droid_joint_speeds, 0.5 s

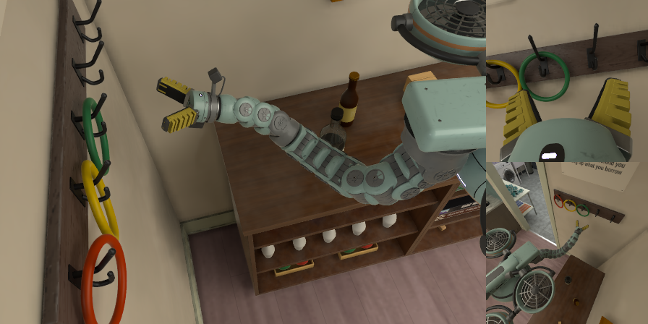R joints -9 19 30 16 99 -10 133, 812 -121 635, 91 16 39, 18 -98 0, 83. Torso joints 946. Camera 617 497 1262, 3 -58 -81, -100 4 -7

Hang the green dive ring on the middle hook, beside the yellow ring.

[0.19, -0.08, 0.16, 0.13, -0.17, -0.05, 0.70, 0.00, 0.000]
